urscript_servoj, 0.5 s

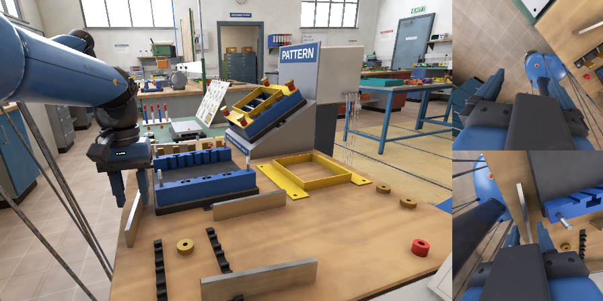R joints -34 -39 117 0 -78 -13, 164 -159 58, 0 0 -100, 74 -68 0, 37. L joints 18 -13 122 0 -110 -18, 336 299 175, 0 0 -100, 0 -100 0, 94. Torso joints 845. Base. Camera -64 -588 313, 74 58 -34, 60 -80 -4
servoj([-0.5924, -0.6829, 2.0414, -0.0005, -1.3630, -0.2348]) # right
rq_move(153) # right
servoj([0.3143, -0.2184, 2.1317, 0.0016, -1.9117, -0.3143]) # left
rq_move(0) # left
set_torso([0.845])
set_base([0.000, 0.000, 0.0000])

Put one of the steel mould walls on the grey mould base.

servoj([-0.5914, -0.6538, 1.9447, -0.0016, -1.2953, -0.2356]) # right
rq_move(185) # right
servoj([0.3154, -0.2183, 2.1315, 0.0020, -1.9116, -0.3153]) # left
set_base([0.000, 0.000, -0.0001])
